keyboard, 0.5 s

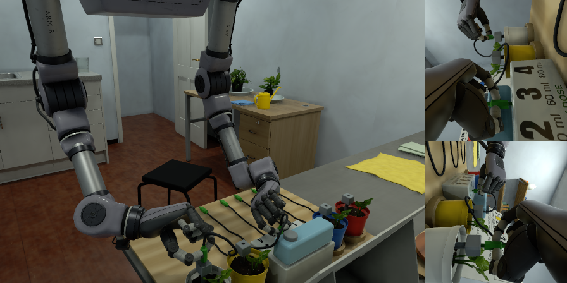R -2 395 495, 73 44 -52, 67 -35 65, 2, tips 13 33 108, 21 54 109, 5 45 63, -12 43 56, -28 40 50. L 168 436 622, 47 43 -77, 69 36 63, 1, tips 13 -33 108, 22 -54 109, 5 -45 63, -12 -43 56, -28 -40 51. Base. Camera 541, 0 32 95, 100 -1 0

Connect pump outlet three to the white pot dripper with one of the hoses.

R> f6 x2 thumb 1 3 -2 index 0 -2 -2 L> f6 x1 thumb 1 -1 0 index 0 1 -1
